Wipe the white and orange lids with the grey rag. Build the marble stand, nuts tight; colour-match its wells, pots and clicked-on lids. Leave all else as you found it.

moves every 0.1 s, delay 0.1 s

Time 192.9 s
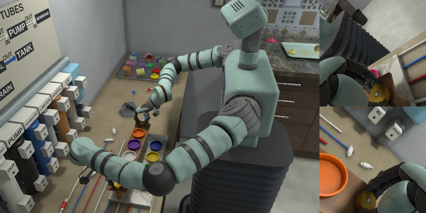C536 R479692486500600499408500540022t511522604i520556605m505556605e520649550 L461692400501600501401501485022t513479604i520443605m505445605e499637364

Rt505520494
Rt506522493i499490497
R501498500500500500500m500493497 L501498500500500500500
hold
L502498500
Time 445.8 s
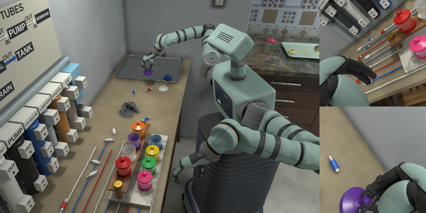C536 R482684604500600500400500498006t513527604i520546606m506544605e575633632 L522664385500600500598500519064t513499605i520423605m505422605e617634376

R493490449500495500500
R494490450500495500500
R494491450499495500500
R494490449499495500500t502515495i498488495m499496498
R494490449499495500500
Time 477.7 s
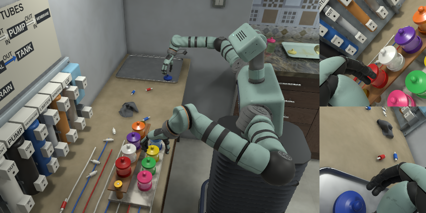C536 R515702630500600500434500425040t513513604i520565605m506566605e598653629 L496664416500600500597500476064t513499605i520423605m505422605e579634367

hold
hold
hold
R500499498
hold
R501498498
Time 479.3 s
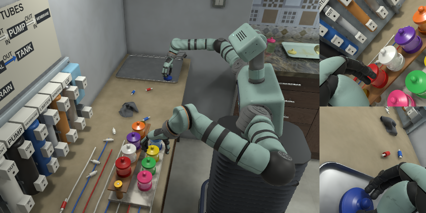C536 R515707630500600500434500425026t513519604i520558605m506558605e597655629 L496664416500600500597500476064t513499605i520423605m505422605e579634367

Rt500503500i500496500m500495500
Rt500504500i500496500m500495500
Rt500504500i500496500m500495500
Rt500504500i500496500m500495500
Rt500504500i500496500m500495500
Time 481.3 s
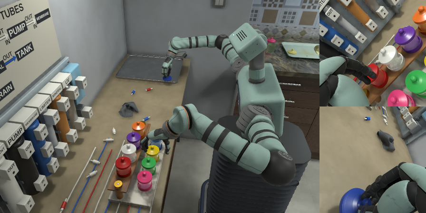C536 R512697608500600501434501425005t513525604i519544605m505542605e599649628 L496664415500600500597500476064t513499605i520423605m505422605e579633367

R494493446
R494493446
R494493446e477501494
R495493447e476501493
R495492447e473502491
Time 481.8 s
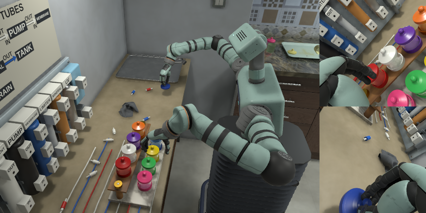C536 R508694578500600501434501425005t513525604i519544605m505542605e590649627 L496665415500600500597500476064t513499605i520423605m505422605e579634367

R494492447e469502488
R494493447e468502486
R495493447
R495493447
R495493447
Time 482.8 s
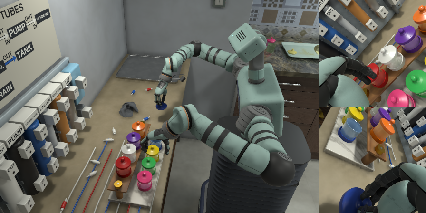C536 R501688519500600501434501425005t512525605i520543604m506543606e554648603 L496665415500600500597500476064t513499605i520423605m505422605e579634367

R495493448
R494493448
R494492448
R494492448
R495493448
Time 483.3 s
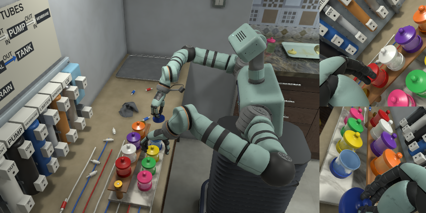C536 R497685489501600501434501425005t512525605i520543604m506543606e540645578 L496665415500600500597500476064t513499605i520423605m505422605e579634367

R495496450
R495500454
R496505467
R498509482
R500506494
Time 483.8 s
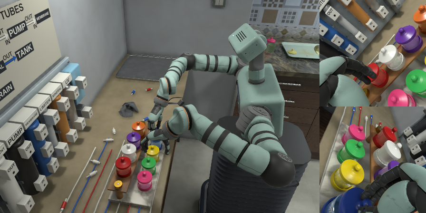C536 R495685466501600501434501425005t512525605i520543604m506543606e536644553 L496665415500600500597500476064t513499605i520423605m505422605e579634367

hold
Rt501517494i498494497
R501498501
R501498501500500501500
R502499502499500505500
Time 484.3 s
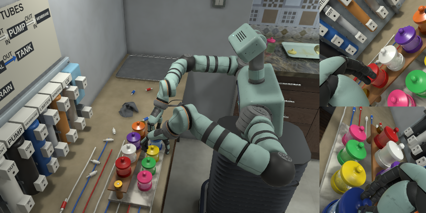C536 R494687464500600500434500425005t513525604i520543604m506543606e536646551 L496665415500600500597500476064t513499605i520423605m505422605e579634367

R503500503499500508500
R503503503499500506500
R502507502
R501507501
R501505500
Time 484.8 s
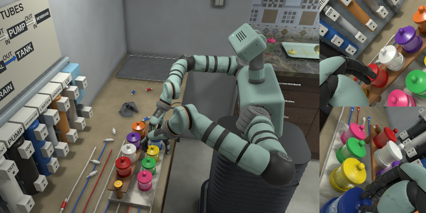C536 R495690465492600499434494425005t513525604i520543604m506543606e536647554 L496665415500600500597500476064t513499605i520423605m505422605e579634367

R501504501
R502504501t502516495m499491495
R502504501
R501507501
R501510501
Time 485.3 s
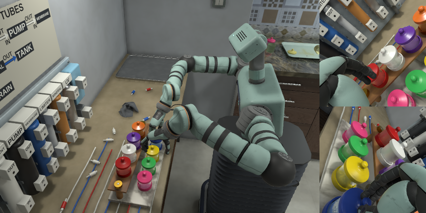C536 R495691465491600499434494425006t513526604i521544605m507543606e536648554 L496664415500600500597500476064t513499605i520423605m505422605e579634367

R501513501
R500515501
R500517501
R500513501
hold
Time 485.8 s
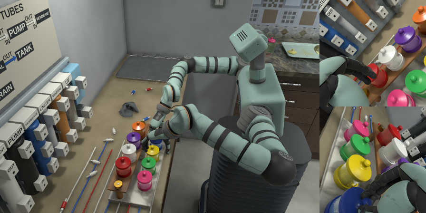C536 R495693465491600499434494425006t514526604i521544604m507544605e536650553 L497664415500600500597500476064t513499605i520423605m505422605e578634367

R500507501
R500501501
R500499501
hold
hold
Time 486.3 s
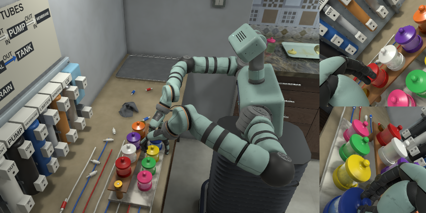C536 R494693465492600499434494425006t514525604i521544604m507543606e536649553 L496665415500600500597500476064t513499605i520423605m505422605e578634367

hold
Rt500513497i498495499m498493497
Rt500504499i499498500m499498499
Rt500499500i500501500m500501500
Rt500499500
Rt500498500i500502499m501502500
Rt500498500i500502500m501503500
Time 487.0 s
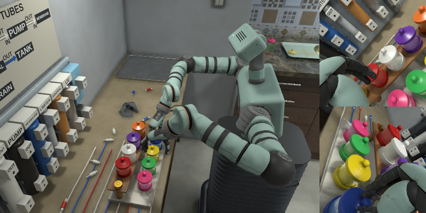C536 R495693465492600499434494425009t514523604i521545605m507544606e536649554 L496664415500600500597500476064t513499605i520423605m505422605e579634367

Rt500495500i501508500m501508500
Rt499488500i501515500m499520499
Rt499484499i500518500m499524498
Rt499485500i499518501m499520500
Rt500492500m498510501
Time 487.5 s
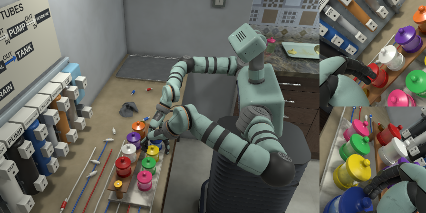C536 R495693465492600499434494425034t513513605i521559605m507561605e536649554 L496665415500600500597500476064t513499605i520423605m505422605e579634367

Rt500498500i499506500
Rt500502500
hold
R501497501t500502500
R502488501
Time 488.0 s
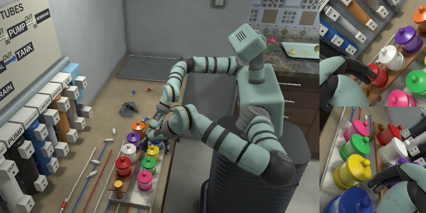C536 R495693465492600499434494425051t513507604i520570605m506571606e536649554 L496665415500600500597500476064t513499605i520423605m505422605e579634367

R502479502e501485499
R502472508e502481505
R502468516e502483511
R502472528
R503480539
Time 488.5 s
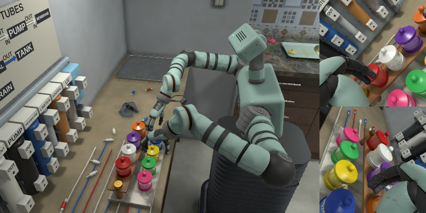C536 R495680469491600499434494425050t513508604i520570605m506571606e537642557 L496665415500600500597500476064t513499605i520423605m505422605e579634367

R503488546
R503494550
R504498553501500500500
R504500554
R503500554
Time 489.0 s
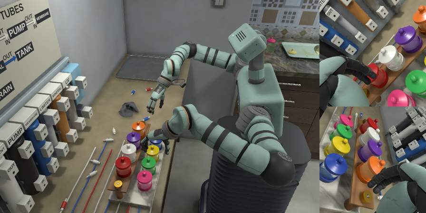C536 R496676493491600499434493425050t513508604i520570605m505571606e542640580 L496665415500600500597500476064t513499605i520423605m505422605e579634367

R503501554
R504501552
R504501549
R503500538
R502500526
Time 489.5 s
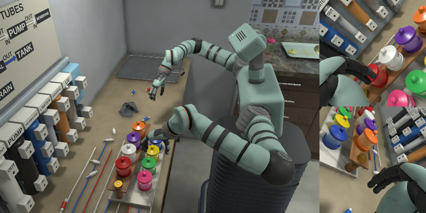C536 R497677523491600499434493425050t513508604i520570605m505571606e554643602 L496664415500600500597500476064t513499605i520423605m505422605e579634367

R501499513
hold
R501499500
hold
hold
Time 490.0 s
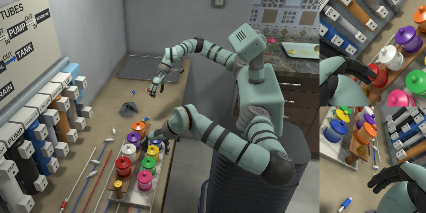C536 R497677528491600500434494425050t513508604i520570605m505571606e558644606 L496665415500600500597500476064t513499605i520423605m505422605e579634367

hold
R502499501
R502499502
hold
hold
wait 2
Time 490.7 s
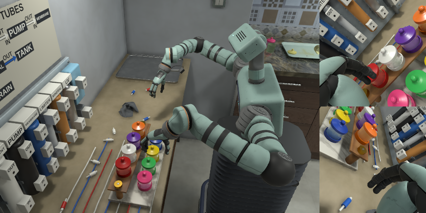C536 R497677528491600500434494425050t513508604i520570605m505571606e558644606 L496665415500600500597500476064t513499605i520423605m505422605e579634367

hold
hold
hold
hold
hold
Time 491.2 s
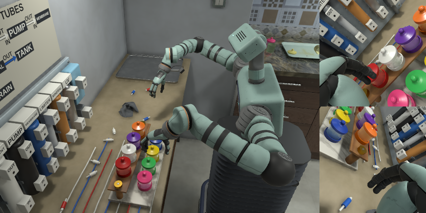C536 R497677528491600500434494425050t513508604i520570605m505571606e558644606 L496665415500600500597500476064t513499605i520423605m505422605e579634367

done
